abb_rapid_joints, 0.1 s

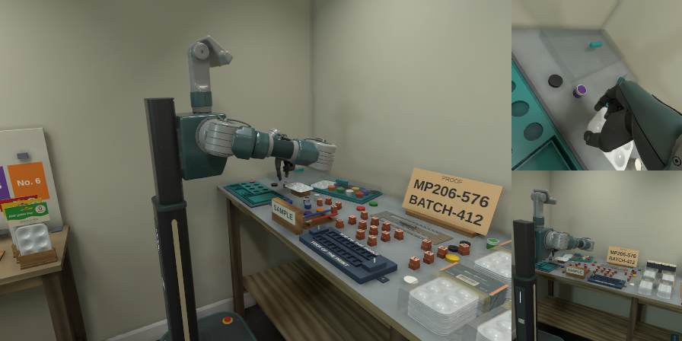R joints 75 15 -87 111 42 -81 70, 464 146 82, 0 0 -100, 90 44 0, 25, tips 14 19 125, 15 74 125, 6 44 74, -10 40 66, -21 39 59. Torso joints 640. Base. Camera -270 -1091 488, 42 87 -25, 90 -44 -4
MoveAbsJ [75.3,14.8,-86.8,111.0,41.7,-81.3,70.4], vmax, fine, tool0;
g_MoveTo 24.6;
Set_thumb [14.5,19.5,124.6];
Set_index [15.3,74.4,125.2];
Set_middle [6.4,43.7,73.8];
Set_ring [-9.9,40.5,65.6];
Set_little [-21.1,39.0,59.4];
Set_torso [640.3];
Set_base [0.0,0.0,0.0];

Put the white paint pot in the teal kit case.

MoveAbsJ [75.0,22.7,-85.9,114.1,41.0,-84.0,74.3], vmax, fine, tool0;
g_MoveTo 24.7;
Set_thumb [14.6,20.1,124.6];
Set_index [15.3,74.1,125.2];
Set_middle [6.4,44.0,73.5];
Set_ring [-9.9,40.6,66.3];
Set_little [-20.8,39.0,59.3];
Set_torso [641.3];
Set_base [-0.2,0.2,0.0];
